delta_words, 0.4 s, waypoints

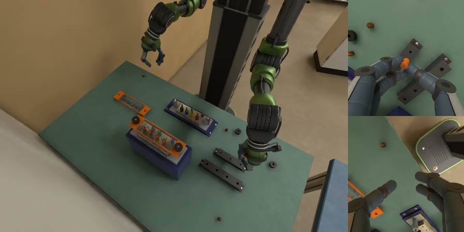R -114 636 716, 0 100 0, 90 0 43, 30, tips 0 -24 146, 12 23 147, -12 23 147. L 254 672 225, 4 99 12, 0 12 -99, 0, tips 0 8 145, 12 -13 148, -12 -3 144. Base. Camera 763, -1 85 53, 100 2 0

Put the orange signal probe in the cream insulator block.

R right 0 open 1t500499500i500500500m500501500 L left 101 up 38 away 132 cw 11t500492497i500510496m500500500 B500500500
